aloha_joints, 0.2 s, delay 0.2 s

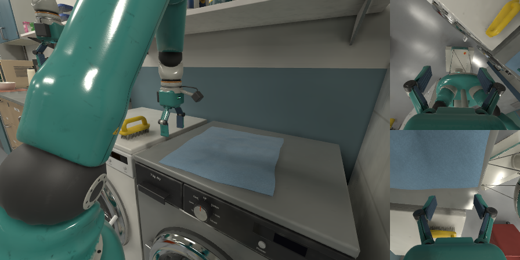R joints 5 12 110 -25 56 125, 430 -298 942, 3 -1 -100, -89 45 -3, 80. L joints -26 34 53 -18 101 24, 510 96 1130, 0 0 -100, 0 -100 0, 96. Torso joints 482. Camera -137 -368 1132, 95 -1 -32, 0 -100 2
[-0.453, 0.593, 0.934, -0.318, 1.763, 0.415, 1.00, 0.091, 0.208, 1.928, -0.430, 0.982, 2.182, 0.83, 0.482]

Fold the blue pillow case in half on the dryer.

[-0.453, 0.593, 0.935, -0.319, 1.762, 0.416, 1.00, 0.356, 0.077, 2.105, -0.443, 0.858, 1.980, 0.83, 0.482]
